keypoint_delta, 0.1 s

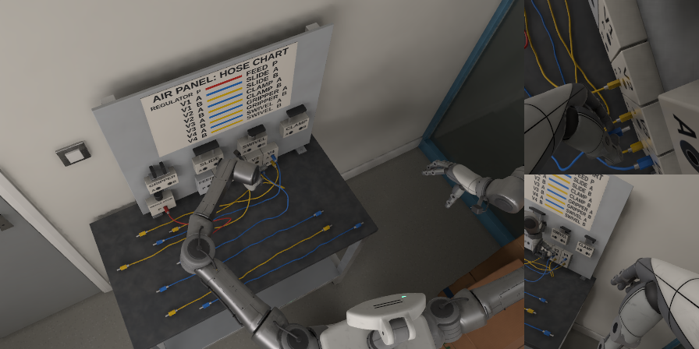R 578 1202 654, -27 96 12, -42 -23 88, 104, tips 9 -10 133, 25 112 135, 6 113 135, -11 113 131. L 38 1496 882, 57 48 66, 44 -86 25, 0, tips 18 -40 122, 19 -62 123, 7 -49 67, -11 -47 60. Base. Camera 1598, 2 87 50, 100 -2 0

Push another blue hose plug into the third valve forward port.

R500500500i500500500m500500500r500500500 L496500507503501497503501497t500492497i501507497m500500500r500500500
